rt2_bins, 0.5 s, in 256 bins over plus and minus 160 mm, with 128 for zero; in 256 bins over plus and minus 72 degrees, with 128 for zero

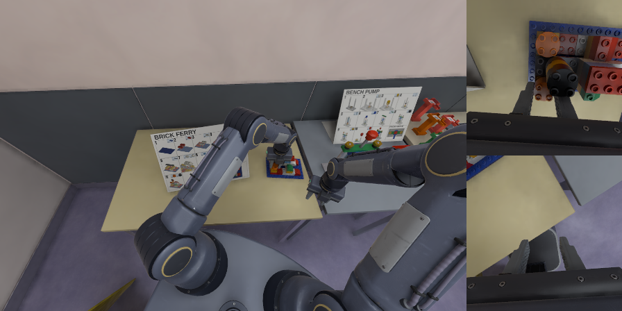R 421 -182 152, 0 0 -100, -10 -100 0, 46. L 579 2 71, 0 0 -100, 28 -96 0, 30. Base. Camera 43 25 827, 55 21 -81, 35 -94 0

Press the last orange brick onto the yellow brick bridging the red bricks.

0 128 128 128 128 128 128 148 128 128 124 128 128 128 205 128 128 128
